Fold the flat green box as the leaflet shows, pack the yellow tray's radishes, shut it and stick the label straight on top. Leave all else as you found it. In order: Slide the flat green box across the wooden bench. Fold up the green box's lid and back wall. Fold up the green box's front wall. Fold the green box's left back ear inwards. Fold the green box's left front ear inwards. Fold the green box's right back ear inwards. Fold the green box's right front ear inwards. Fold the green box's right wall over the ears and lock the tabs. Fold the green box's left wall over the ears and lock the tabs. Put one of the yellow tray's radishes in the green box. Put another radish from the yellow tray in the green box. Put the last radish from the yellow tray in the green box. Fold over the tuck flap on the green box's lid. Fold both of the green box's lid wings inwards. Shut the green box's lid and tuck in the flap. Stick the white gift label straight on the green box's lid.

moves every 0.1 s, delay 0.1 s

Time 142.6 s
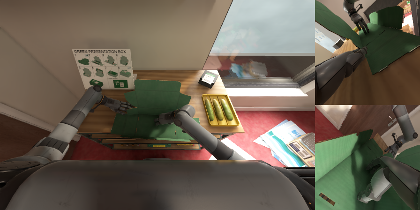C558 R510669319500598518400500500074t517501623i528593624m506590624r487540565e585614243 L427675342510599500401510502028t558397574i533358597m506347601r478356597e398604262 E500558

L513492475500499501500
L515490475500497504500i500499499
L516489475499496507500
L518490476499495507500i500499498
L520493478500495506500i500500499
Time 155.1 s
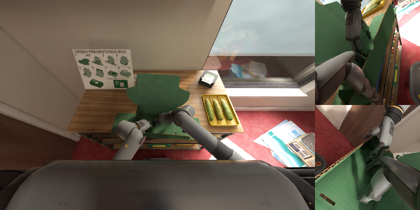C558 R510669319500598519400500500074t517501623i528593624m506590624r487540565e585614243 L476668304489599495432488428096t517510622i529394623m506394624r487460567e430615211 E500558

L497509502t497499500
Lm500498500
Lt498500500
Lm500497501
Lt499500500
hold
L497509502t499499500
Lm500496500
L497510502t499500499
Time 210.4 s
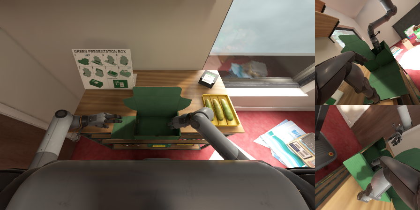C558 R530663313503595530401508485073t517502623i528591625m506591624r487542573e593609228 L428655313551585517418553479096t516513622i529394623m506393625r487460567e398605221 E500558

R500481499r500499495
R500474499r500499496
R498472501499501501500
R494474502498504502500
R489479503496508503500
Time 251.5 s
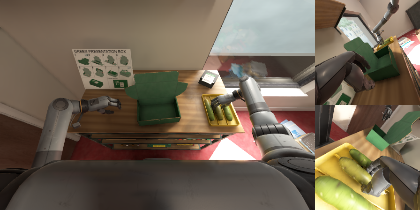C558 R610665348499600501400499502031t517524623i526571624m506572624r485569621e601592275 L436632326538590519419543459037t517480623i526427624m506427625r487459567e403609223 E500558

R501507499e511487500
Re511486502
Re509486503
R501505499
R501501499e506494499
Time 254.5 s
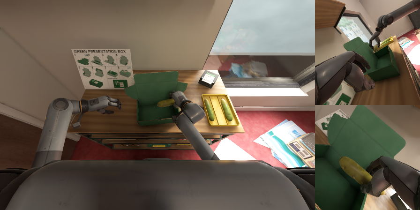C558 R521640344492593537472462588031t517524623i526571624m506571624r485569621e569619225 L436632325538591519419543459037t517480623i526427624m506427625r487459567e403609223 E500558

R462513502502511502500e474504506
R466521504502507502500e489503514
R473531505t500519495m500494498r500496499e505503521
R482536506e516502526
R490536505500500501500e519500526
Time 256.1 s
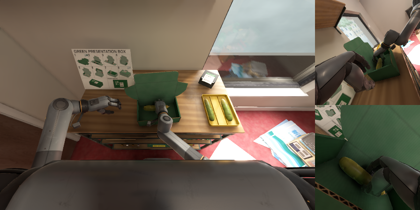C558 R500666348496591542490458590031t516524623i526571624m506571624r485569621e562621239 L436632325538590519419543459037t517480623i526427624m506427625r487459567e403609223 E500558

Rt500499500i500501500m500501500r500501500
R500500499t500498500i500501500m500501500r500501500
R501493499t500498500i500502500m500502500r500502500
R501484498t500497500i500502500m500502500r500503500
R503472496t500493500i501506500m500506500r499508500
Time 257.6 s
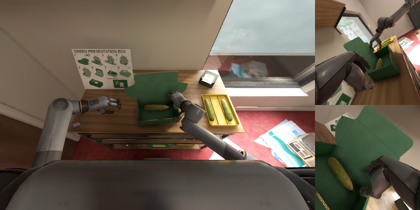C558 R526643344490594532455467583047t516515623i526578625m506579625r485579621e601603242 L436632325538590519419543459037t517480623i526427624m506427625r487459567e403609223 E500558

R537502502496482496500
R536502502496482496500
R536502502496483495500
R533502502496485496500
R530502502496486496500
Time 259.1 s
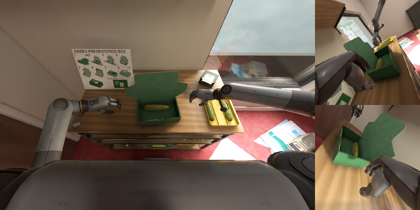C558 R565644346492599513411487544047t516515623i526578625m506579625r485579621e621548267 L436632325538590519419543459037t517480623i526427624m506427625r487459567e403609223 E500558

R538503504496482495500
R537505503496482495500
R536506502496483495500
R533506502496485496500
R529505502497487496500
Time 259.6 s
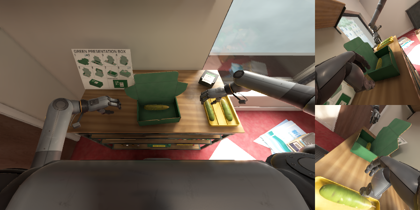C558 R585646347497600503401496514047t516515623i526578625m506579625r485579621e619554270 L436632325538590519419543459037t517480623i526427624m506427625r487459567e402609223 E500558

R522504502498490497500
R514503501498493498500e495502508
R507501500
R502500500500499499500
hold
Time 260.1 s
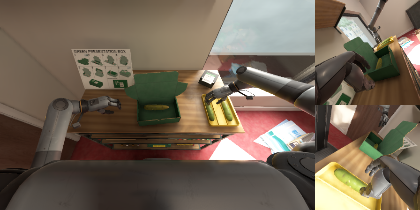C558 R594648347500600500400500500047t516515623i526578625m506579625r485579621e616558275 L436632325538590519419543459037t517480623i526427624m506427625r487459567e402609222 E500558

hold
R501511500
R503521500
R504527500
R505527501
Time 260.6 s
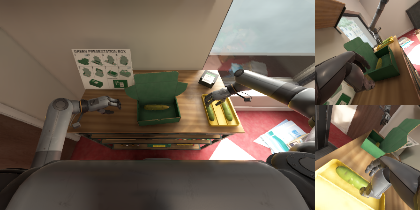C558 R595654347500600500400500500047t516515623i526578625m506579625r485579621e615560276 L436632325538590519419543459037t517480623i526427624m506427625r487459567e402609223 E500558

R507520500
R510510500
R513503500
R513502500
R511502500
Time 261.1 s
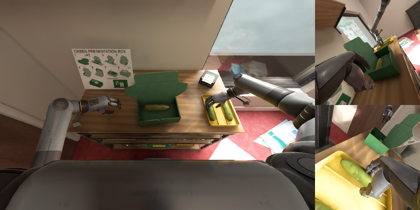C558 R600661347500600500400500500048t516515623i527580625m506579625r485579621e612567279 L436632325538590519419543459037t517480623i526427624m506427625r487459567e403609223 E500558

hold
R499504500
R495506500
R495509499i500498500e497502504
R497511500
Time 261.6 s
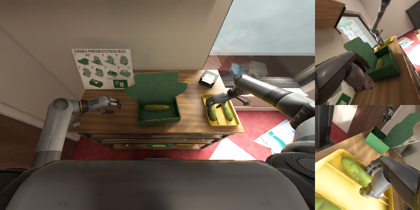C558 R600663347500600500400500500048t516515623i526579625m506579625r485579621e611568279 L436632325538590519419543459037t517480623i526427624m506427625r487459567e403609223 E500558

R499510500
R500512500
R500512500m500502501
hold
hold
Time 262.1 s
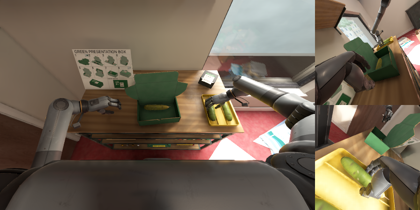C558 R600664348497600502400497500047t516515623i526579625m506578624r485579621e611570281 L436632326538590519420543459037t517480623i526427624m506427625r487459567e403609223 E500558

R501510500t500505500m500497501r500495500
R501509500
Rr500495500
R501509500t500504500m500496501r500495500
Rt500504500r500495500
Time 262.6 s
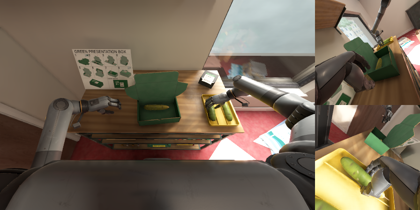C558 R600664348497600501400497500041t516520623i526578625m506576624r485573621e611569281 L436632326538590519420543459037t517480623i526427624m506427625r487459567e403609223 E500558

Rm500496500r500495500
Rt500503500m500496500r500495500
Rt500503500m500496500r500495500
Rt500499500m500501501r500498500
Rt501505499i500496499m500501500r500503500
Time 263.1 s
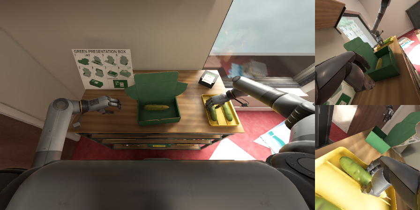C558 R600665347499600501400499500036t517523623i526578625m506572624r486567621e610569280 L436632325538590519419543459037t517480623i526427624m506427625r487459567e402609223 E500558

Rm500500499
hold
Rt500506499i500497500m500499500r500499499
hold
R499502500
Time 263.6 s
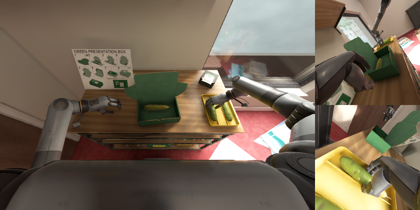C558 R600666348500600501400500500033t517524623i526576624m506572624r485569621e610569280 L436632325538590519419543459037t517480623i526427624m506427625r487459567e403609223 E500558

R499500500
R499498500t501507499i500496500m500497500
R499492500
R499487500t501510498i500495499m500496499
R500489500t501511498i500494499
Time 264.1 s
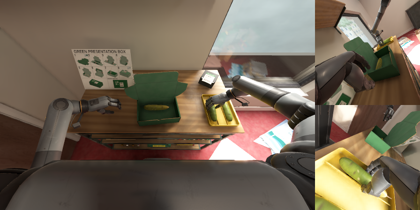C558 R600663347500600500400500500033t517525623i526575625m506572625r485569620e611567279 L436632325538591519419543459037t517480623i526427624m506427625r487459567e402609222 E500558

Rt501512498i500493499m500495499r500499500
R500498500t501513497
Rt501514497i499492499m500494498
Rt501515497m500493498r500498500
R500495500t501516496i499491498
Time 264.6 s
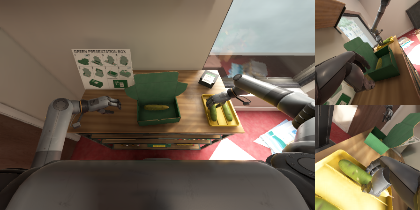C558 R600662347500600500400500500032t517525623i526574625m506571624r485569621e612567278 L436632325538591519419543459037t517480623i526427624m506427625r487459567e402609222 E500558

R499490499t501518495i499491498m500493498
R494484499499503499500
R487480499499506499500t502520494i499490498m500492497r500497499
R479477498498509499500
R472476495497512498500e510474490
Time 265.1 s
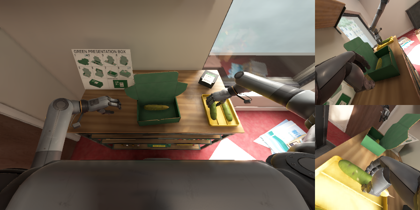C558 R596655347501600499400501506031t516525623i526574625m506571624r486568621e615562276 L436632325538591519419543459037t517480623i526427624m506427625r487459567e402609222 E500558

R465477494497515497500
R461479494497518497500
R459484494497518497500
R460488494497518497500
R460492495497518497500
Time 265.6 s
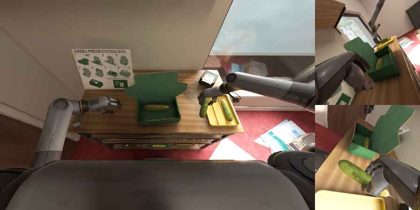C558 R577644344507599492407509535031t516525623i526574625m506571624r486568620e619550270 L436632325538590519419543459037t517480623i526427624m506427625r487459567e402609223 E500558

R459495495496518497500
R459496494496518498500
R459496494497518498500
R459496494497518497500
R460496494496518497500
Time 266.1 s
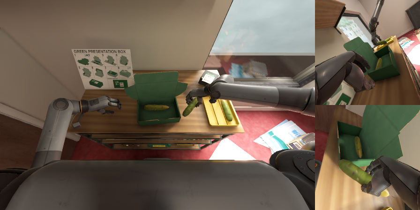C558 R555642341509598484424517563031t516525623i526574625m506571624r486568620e618548273 L436632325538590519419543459037t517480623i526427624m506427625r487459567e402609223 E500558

R461496494497519497500e492512514
R461496495497519497500
R460496495497518497500
R460497495497518497500
R461497495497518497500
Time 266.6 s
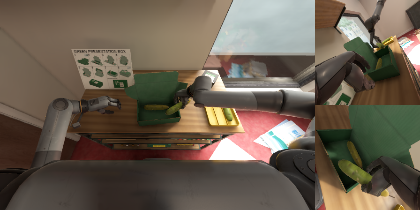C558 R531640338508596474454526585031t516525623i526574625m506571624r486568620e611558283 L436632325538591519419543459037t517480623i526427624m506427625r487459567e402609223 E500558

R461497495496518497500
R461498494496518497500
R462501494497516497500
R464509493498513497500e469518521
R467517493498510498500e469519517
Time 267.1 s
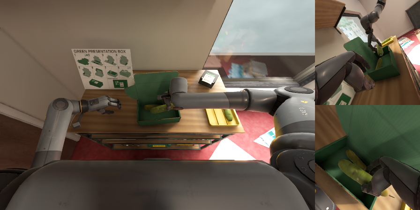C558 R511641335505594467484533593031t516525623i526574625m506571624r486568620e596569296 L436632325538591519419543459037t517480623i526427624m506427625r487459567e402609223 E500558

R474527492499506499500e474521509
R481535492500503500500e479522503
R489538492
R495535494
R499528496
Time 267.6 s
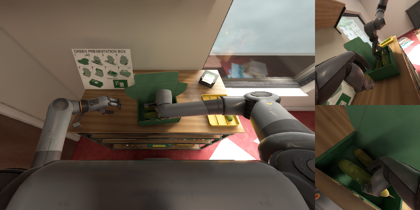C558 R501659332504594466490534593031t516525623i526574625m506571624r486568620e585581298 L436632325538590519419543459037t517480623i526427624m506427625r487459567e402609223 E500558

R500520498
R500513499
R500507500
hold
hold
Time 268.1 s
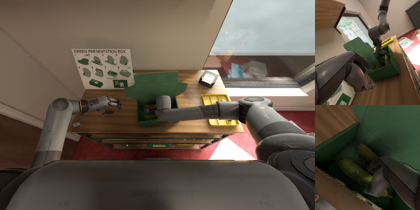C558 R501665332503594466490534594031t515525623i526573624m506571624r485568621e584584297 L436632325538590519419543459037t517480623i526427624m506427625r487459567e402609223 E500558

R500500500500500500500
hold
R500500500
hold
R500499500500500500500
hold
R500500500
hold
Rt504520495i500492499r500498500
Rt502510498i500496499m500496499r500499500
Rt499500500i500499500m500501500r500500499
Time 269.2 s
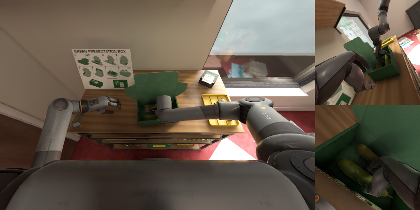C558 R501665332502594467489534594031t516525623i526573624m506571624r485569621e585584296 L436632325538590519419543459037t517480623i526427624m506427625r487459567e402609223 E500558

Rt500499500i500501500r500501500
Rt500499500i500502500m500502500r500502500
Rt500498500i500502500m500502500r500503500
Rt500497500i500503500m500503500r500503500
R500500500t501491500i501506500m500506500r499508500
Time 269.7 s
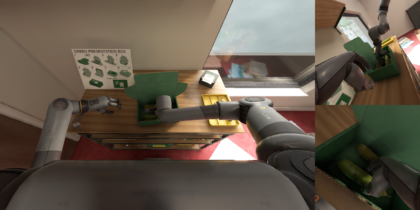C558 R501665332503594467489534594038t515521624i526576624m506574624r485572621e585584296 L436632325538590519419543459037t517480623i526427624m506427625r487459567e402609223 E500558

Rt501493500i500504500
Ri500501500
Rt501499500m500503500
R500501500
R501502499499500499500m500502500
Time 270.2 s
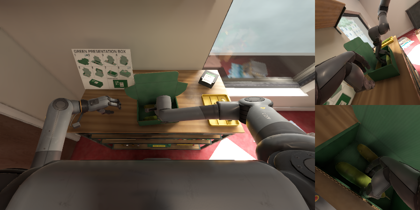C558 R501665332503594467489533594049t516514624i526579624m506579625r485579621e585584296 L436632325538590519419543459037t517480623i526427624m506427625r487459567e402609223 E500558

R501497500
R501489501
R501477504m500499500
R503467505
R508462506501499500500
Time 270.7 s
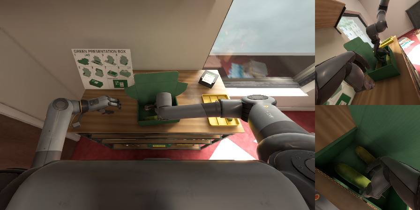C558 R502656333503594466490534593049t517515624i526579624m506580624r485579621e587580297 L436632325538590519419543459037t517480623i526427624m506427625r487459567e402609223 E500558

R515463507501497500500m500499500e518476501
R525470508502493500500e525473496
R534479507502489501500
R542489505503487502500
R547496504504485502500
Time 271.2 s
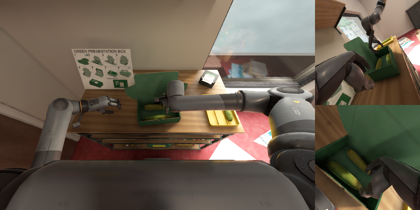C558 R517642336507595471475530592048t517515624i526579624m506579624r485579621e601567292 L436632325538590519420543459037t517480623i526427624m506427625r487459567e403609222 E500558

R550500504505483502500
R550501503505482502500
R550501504505483502500
R550501504504483502500
R550501504504483501500e515471477
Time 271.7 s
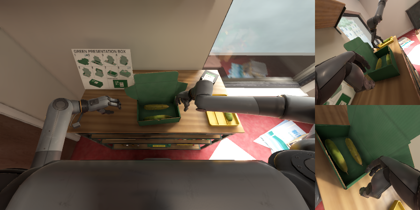C558 R544643338511598482446521581048t517515624i526579624m506579624r485579621e616554275 L436632325538590519419543459037t517480623i526427624m506427625r487459567e402609223 E500558

R550501504505482501500
R550501505505482502500
R551501505505483502500
R552501504505483501500
R552502504505482501500
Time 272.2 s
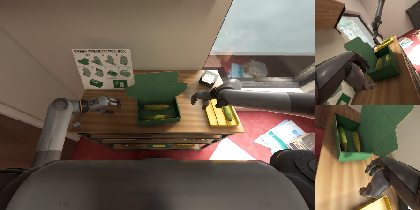C558 R572643340511599495422512561048t517515624i526579624m506579624r485579621e621542266 L436632325538590519419543459037t517480623i526427624m506427625r487459567e402609223 E500558

R551502504504482501500
R550502504504482501500
R550503504504482502500
R550503504504482502500
R550504504504482502500
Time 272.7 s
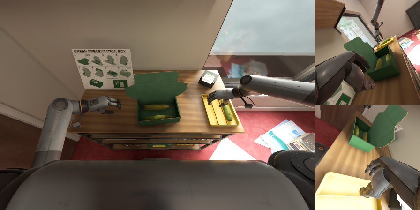C558 R599644343507600506406505533048t517515624i526579624m506579624r485579621e621544264 L436632325538590519419543459037t517480623i526427624m506427625r487459567e402609223 E500558

R550506503504482502500e498516510
R546507503504484502500e495517514
R541506504504486501500
R532505503503489500500
R521503502502493500500
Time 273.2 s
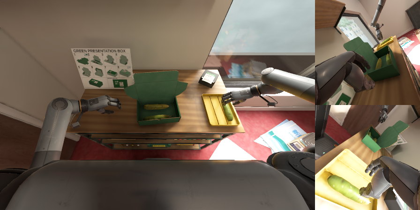C558 R622645344501599515400500505048t517515624i526579624m506579624r485579621e619553270 L436631325538590519419543459037t517480623i526427624m506427625r487459567e402608223 E500558

R511502501501496500500
hold
R501500500
hold
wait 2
R500510500
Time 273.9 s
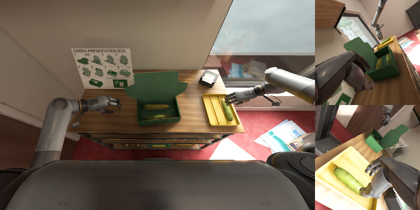C558 R625646344500599516400500502048t517515624i526579624m506579624r485579621e618555272 L436631325538590519419543459037t517480623i526427624m506427625r487459567e402608223 E500558

R500520499
R499527499
R500528500
R500523500
R500516499e492510508
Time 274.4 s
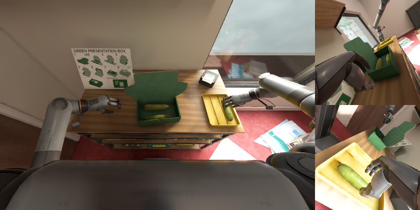C558 R625656344500599516400500502048t517515624i526579624m506579624r485579621e615562275 L436631325538590519419543459037t517480623i526427624m506427625r487459567e402608223 E500558

R500512500
R499511500
R499511500
R501508500
R500504500
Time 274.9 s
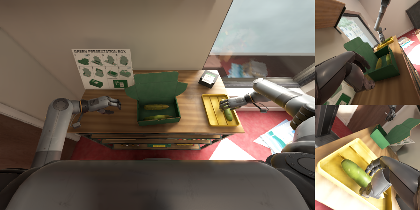C558 R625665344500599516400500502048t517515624i526579624m506579624r485579621e611569279 L436632325538590519419543459037t517480623i526427624m506427625r487459567e402609223 E500558

hold
hold
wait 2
Rt500505500i500495500m500495500r500495500
hold
Rt500505500m500495500r500495500
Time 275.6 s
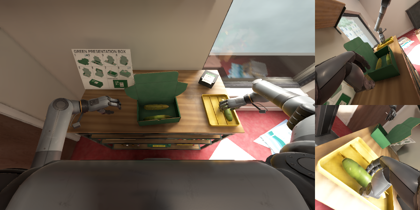C558 R625666344500599516400500502047t517515624i526578624m506578624r485578621e611569279 L436632325538590519419543459037t517480623i526427624m506427625r487459567e402609223 E500558

Rt500504500i500496500m500495500r500495500
Rt500504500i500496500m500495500r500495500
Rt500501500i500500501m500500499
Rt501507499i500498500m500500499
Rt501515497i500494499m500498499
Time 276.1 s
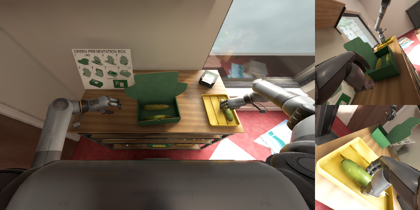C558 R625666344500599516400500502037t517520624i526573625m506572624r485570621e611569279 L436632325538590519419543459037t517480623i526427624m506427625r487459567e402609223 E500558

R500500500t502520495i499490497m500495499
Rr500497499
Rt502519495i499488497m500493499r500496499
hold
Ri499488498
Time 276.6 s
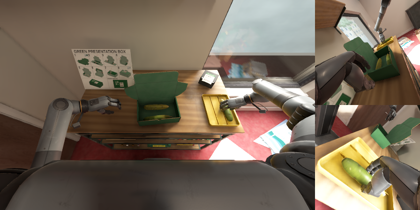C558 R625666344500599516400500502032t517524623i526572624m506571624r485570621e611569279 L436632325538590519419543459037t517480623i526427624m506427625r487459567e402609223 E500558

hold
hold
hold
R500496500
R500491500
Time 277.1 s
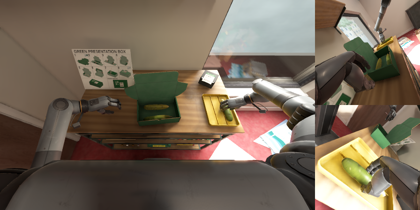C558 R625665344500599516400500502031t517524623i526571625m506571624r485569621e611569279 L436632325538590519419543459037t517480623i526427624m506427625r487459567e402609223 E500558

R498483500500501500500
R494477500500502500500
R486473499500505500500
R476471499500508500500
R464472498500512500500e514462479
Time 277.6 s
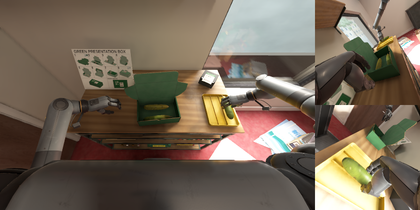C558 R619653344502599515400500509030t517524623i526570624m506571624r485569621e618557270 L436632325538590519419543459037t517480623i526427624m506427625r487459567e402609223 E500558

R455475497500515500500e511464479
R450479496500517501500e508471481
R448483496500517501500
R447487497500517501500
R449491497500517501500t500518496i499491498m500493498
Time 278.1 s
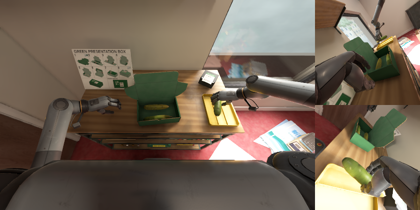C558 R594644343507599514408501539030t517524623i526570624m506571624r485569621e622542261 L436632325538590519419543459037t517480623i526427624m506427625r487459567e402609223 E500558

R458494498500514501500
R468496498500510501500e498490503
R474498498500509501500
R475498499500508501500
R473498498500508501500
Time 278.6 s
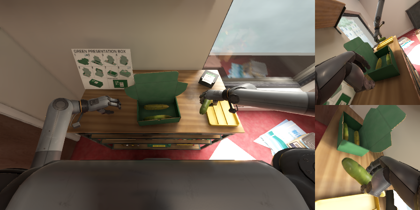C558 R576642343509599512418501558030t517524623i526570624m506571624r485569621e621538262 L436632325538590519419543459037t517480623i526427624m506427625r487459567e402609222 E500558

R471498497500509501500
R469497497500510501500
R468497498500511500500
R462497499500514500500
R452496498501517501500
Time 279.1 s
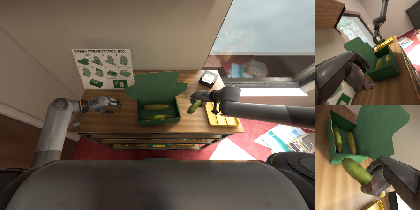C558 R559641342512599510432501573030t517524623i526570624m506571624r485569621e622550262 L436632325538591519419543459037t517480623i526427624m506427625r487459567e402609223 E500558

R447495498501519501500
R446495498500519500500
R446495498500519500500
R447495498500519500500
R447496498500518500500
